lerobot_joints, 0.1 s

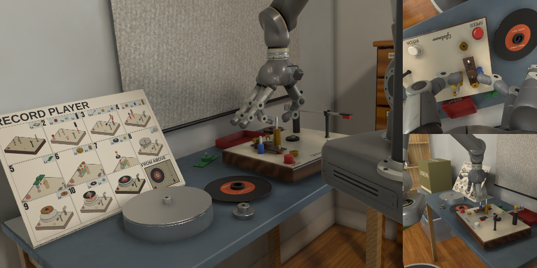R joints 13 9 25 124 -17 56 -95, 466 90 145, 0 4 -100, -6 100 4, 29, tips 0 -28 158, 30 125 157, 0 25 161, -30 122 160. Torso joints 630. Base. Camera -485 604 390, 93 -28 -24, -31 -95 -9
{"j1.pos": 12.9, "j2.pos": 8.9, "j3.pos": 25.4, "j4.pos": 123.7, "j5.pos": -16.9, "j6.pos": 55.9, "j7.pos": -94.6, "grip.pos": 19, "thumb_x.pos": 0.0, "thumb_y.pos": -27.5, "thumb_z.pos": 157.9, "index_x.pos": 30.3, "index_y.pos": 124.9, "index_z.pos": 156.8, "middle_x.pos": 0.0, "middle_y.pos": 25.2, "middle_z.pos": 160.5, "ring_x.pos": -30.3, "ring_y.pos": 121.5, "ring_z.pos": 159.9, "t1.pos": 630.4, "forward.pos": 0.0, "left.pos": 0.0, "turn_left.pos": 0.0}

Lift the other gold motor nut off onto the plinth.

{"j1.pos": 11.0, "j2.pos": 13.8, "j3.pos": 25.8, "j4.pos": 114.2, "j5.pos": -21.3, "j6.pos": 62.1, "j7.pos": -97.0, "grip.pos": 19, "thumb_x.pos": 0.0, "thumb_y.pos": -28.0, "thumb_z.pos": 157.6, "index_x.pos": 30.3, "index_y.pos": 124.9, "index_z.pos": 157.1, "middle_x.pos": 0.0, "middle_y.pos": 25.3, "middle_z.pos": 160.4, "ring_x.pos": -30.3, "ring_y.pos": 125.5, "ring_z.pos": 155.9, "t1.pos": 630.4, "forward.pos": 0.2, "left.pos": 0.0, "turn_left.pos": 0.0}
